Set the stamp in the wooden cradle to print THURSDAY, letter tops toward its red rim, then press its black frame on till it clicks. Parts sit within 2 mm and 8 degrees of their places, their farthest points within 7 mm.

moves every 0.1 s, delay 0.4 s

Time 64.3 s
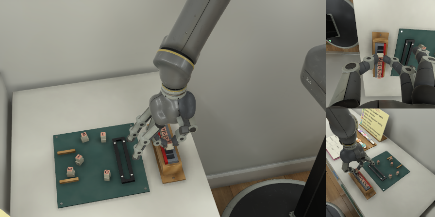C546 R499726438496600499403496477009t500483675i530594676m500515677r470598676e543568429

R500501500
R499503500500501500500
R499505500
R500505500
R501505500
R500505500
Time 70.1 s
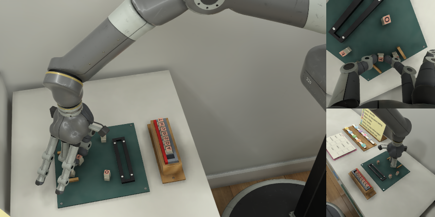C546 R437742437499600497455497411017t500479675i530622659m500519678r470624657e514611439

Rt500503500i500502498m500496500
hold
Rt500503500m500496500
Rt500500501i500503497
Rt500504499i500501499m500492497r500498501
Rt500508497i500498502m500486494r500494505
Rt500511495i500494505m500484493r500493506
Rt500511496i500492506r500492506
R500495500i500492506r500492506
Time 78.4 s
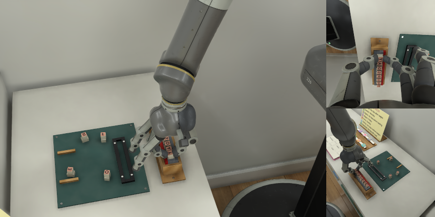C546 R499732433497600499402496478009t500483675i530595676m500515677r470595676e539572428

hold
hold
hold
hold
hold
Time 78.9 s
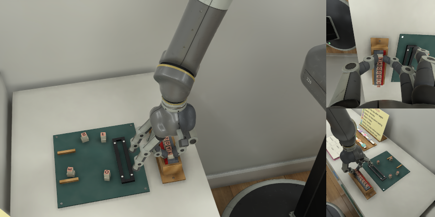C546 R499732433497600499402496478009t500483675i530595676m500515677r470595676e539572428

hold
hold
hold
hold
hold
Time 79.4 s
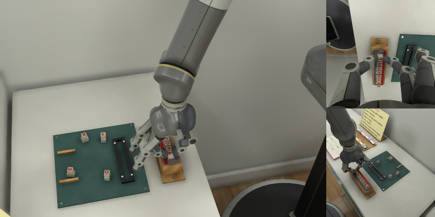C546 R499732433497600499402496478009t500483675i530595676m500515677r470595676e539572428

hold
hold
hold
R500501500t500506497m500492497
Rt500501500m500499500
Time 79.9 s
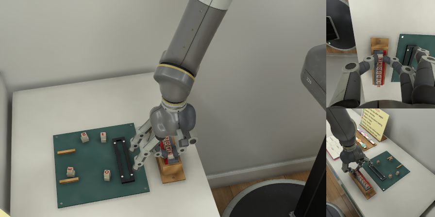C546 R499732433497600499402496478009t500483675i530595676m500515677r470595676e539572428

R500500500t500499500m500501500
Rt500497500m500502500
R500500500t500496500m500503500
R500498500t500493500i500507497m500508500r500507497
R500491500t500484500i500518490m500516500r500518490
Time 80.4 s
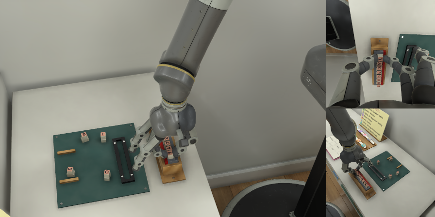C546 R499732433497600499402496478011t500482676i530595676m500516678r470595676e539572428

R499485500500499500500t500478500i500520489m500522500r500520488
R494480501500492500500t500473500i500518488m500526500r500518488
R487479503500482499500t500471500i500513490m500527500r500513490
R481489505501474499500t500471500i500506495m500528500r500510493
R477500505501468499500t500472500i500504497m500528500r500506495
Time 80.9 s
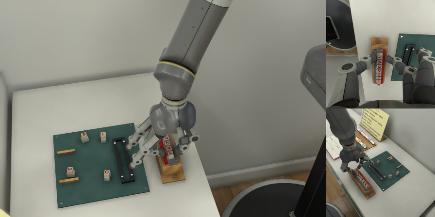C546 R499729433496600499403496478040t500468676i530610669m500531678r470609669e542569428

R475505504500465499500t500471500i500505496m500528500
R475506505500466499500t500472499i500505496m500526499
R476505505500466500500t500480499i500504496m500517499r500501499
R476505504500466500500t500490499
R476505504501466500500
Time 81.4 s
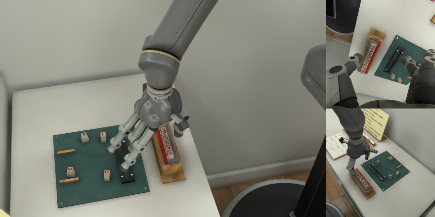C546 R488724435499600498427498432124t500427677i530621661m500574679r470624658e540570434

R476506505501466501500t500499500
R476507505500466501500
R478510504500468500500
R483517503501476500500
R488523502501484501500
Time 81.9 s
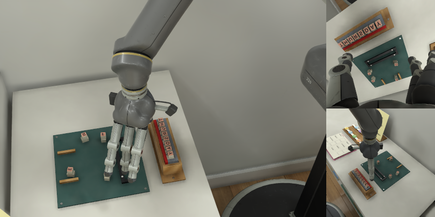C546 R475727437500600499485499401152t500408676i530624657m500591678r470625657e532578443

R494521501500493501500
R499514500e494510497
R501506500
R501501499500500500500
R500500500
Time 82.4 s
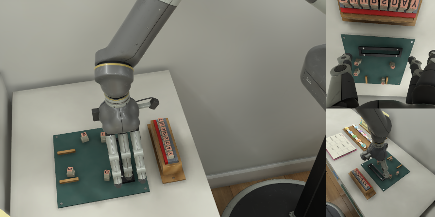C546 R467737439500600500525500403152t500407676i530624657m500591678r470625657e525588448

hold
hold
hold
R500506500
R500512501
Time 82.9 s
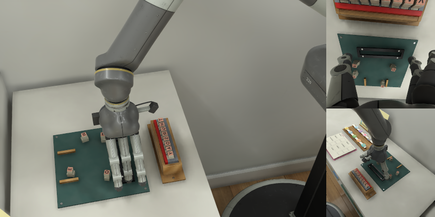C546 R467739439500600500525500403152t500407676i530624657m500591678r470625657e524589447

R500514501
R500513500
R501510500
R500507500
hold
hold
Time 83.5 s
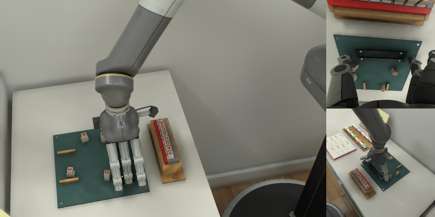C546 R467744439500600500525500403152t500407676i530624657m500591678r470625657e522594447

hold
Rt500504500m500495500
Rt500503501i500499501m500494502r500499501
Rt500509504i500495505m500486505r500495504
Rt500514505i500493506m500479506r500493506
Rt500514504i500493506m500478505r500492506
